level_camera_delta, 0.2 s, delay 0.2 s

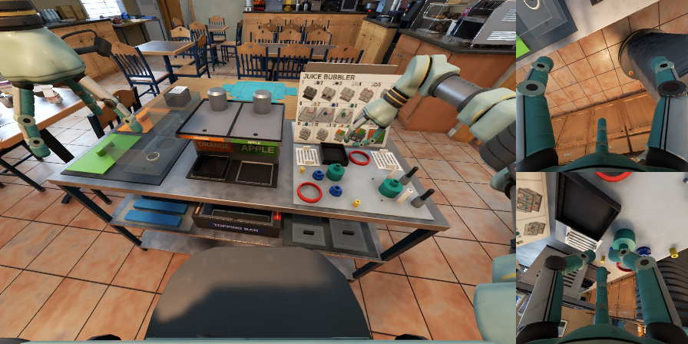R 333 361 509, -40 91 5, -14 -1 -99, 23, tips 0 -20 146, 17 10 147, -17 10 147. L -321 181 297, 0 100 0, 100 0 0, 142, tips 0 82 147, 71 -41 147, -71 -41 147. Base. Camera 501, 0 72 69, 100 0 0

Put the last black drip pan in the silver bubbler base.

R502525499500500500501t500499501i500500500m500500500 L500500500 B500500500
